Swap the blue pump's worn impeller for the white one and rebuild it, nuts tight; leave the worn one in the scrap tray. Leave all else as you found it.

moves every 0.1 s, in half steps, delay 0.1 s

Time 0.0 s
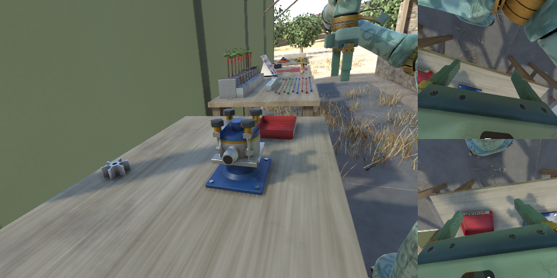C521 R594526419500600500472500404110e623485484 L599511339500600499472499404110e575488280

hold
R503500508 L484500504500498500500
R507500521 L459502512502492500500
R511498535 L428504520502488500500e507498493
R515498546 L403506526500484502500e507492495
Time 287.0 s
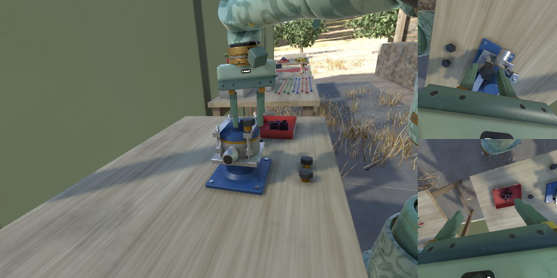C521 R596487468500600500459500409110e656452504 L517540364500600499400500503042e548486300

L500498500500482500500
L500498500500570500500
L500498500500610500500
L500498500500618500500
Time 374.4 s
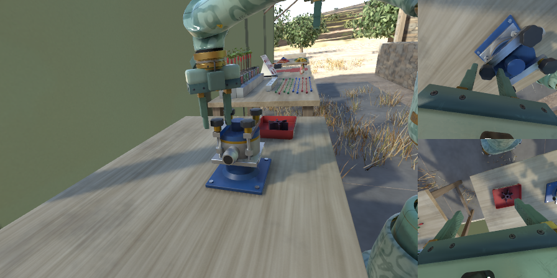C521 R596487468500600500459500409110e656452504 L500540371501600499595500530041e545475317

L502500498500384500500
L502500500500382500500
L500498500500384500500
L502500500500384500500
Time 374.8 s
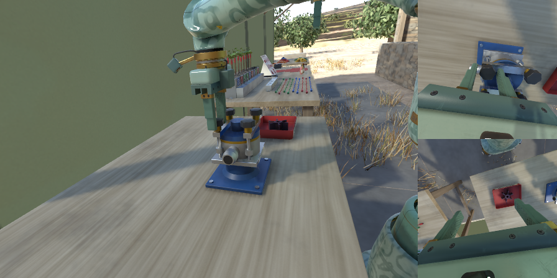C521 R596487468500600500459500409110e656452504 L500540371500600499536501593041e545477316

L502500500500384500500
L500498500500384500500
L500498500500384500500
L502500500500382500500
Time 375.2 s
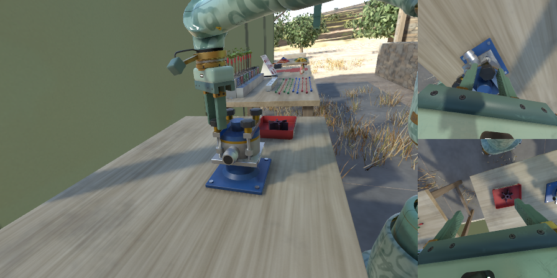C521 R596487468500600500459500409110e656452504 L500540371500600499450501587041e545480316

L502500500500382500500e500520498
L502500500500382500500
L500500500500384500500
L500498500500384500500
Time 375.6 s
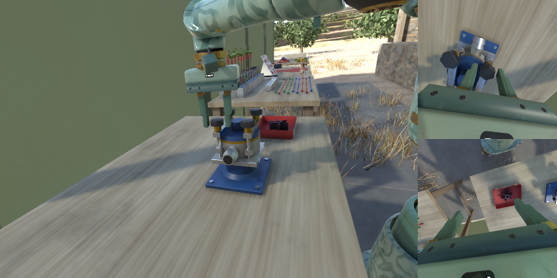C521 R596487468500600500459500409110e656452504 L500540371500600499401500514041e545483315

L502498500500384500500
L502500498500400500460
L500500498500482500500
L500500500500570500500
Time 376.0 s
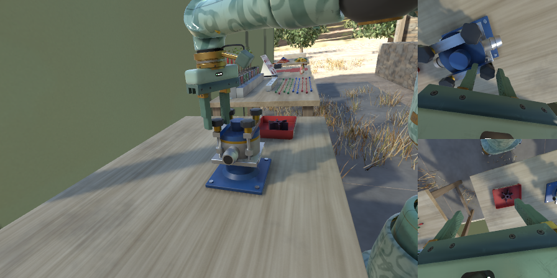C521 R596487468500600500459500409110e656452504 L500540371500600499423499436030e545486315

L500500500500610500500
L500500500500618500500
L500500500500618500500
L500500500500616500500
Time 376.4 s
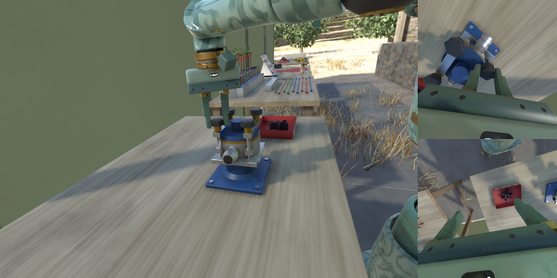C521 R597487467500600500459500409110e656452504 L500540371500600499400500499029e545484315

L500500500500616500500
L500500500500618500500
L500498500500618500500
L500498500500618500500
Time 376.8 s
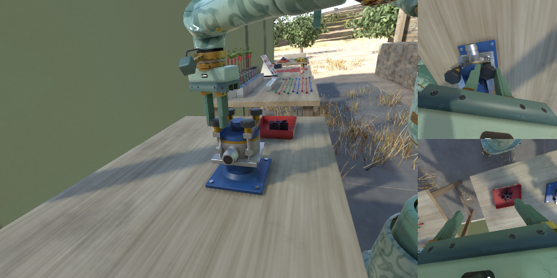C521 R597487467500600500459500409110e656452504 L500540371500600499437501578029e545481316

L500498500500616502500
L500498500500616502500
L500498500500616500500
L500498500500618500500
